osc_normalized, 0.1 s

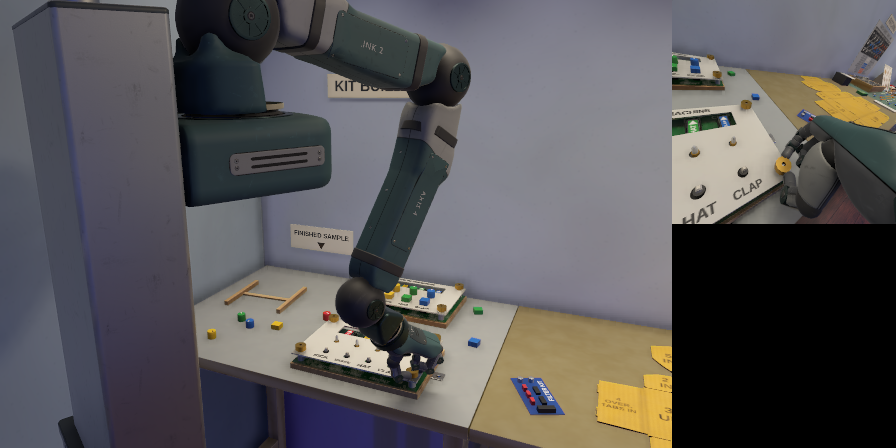R 391 29 37, 16 33 -93, 90 -44 0, 5, tips 4 34 106, 18 62 110, 6 45 63. Base. Camera -223 -601 550, 56 79 -26, 81 -58 -1

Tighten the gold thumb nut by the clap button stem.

[0.000, -0.006, -0.006, 0.000, 0.000, 0.000, 1.00, -0.044, -0.063, 0.025, -0.013, 0.075, 0.037, 0.000, 0.000, 0.000, 0.000, 0.000, 0.000]
